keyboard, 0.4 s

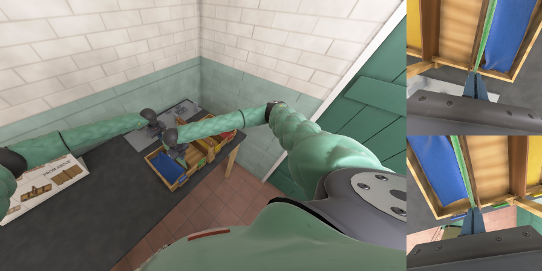R -122 685 433, 10 99 10, 69 -14 71, 3. L -273 686 581, 10 99 10, -69 14 -71, 3. Base. Head -20 48. Camera 863, 0 75 66, 100 0 0

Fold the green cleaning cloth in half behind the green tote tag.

R> d15 f20 w14 i2 l2 z2 L> d15 f20 w14 i2 l2 z3
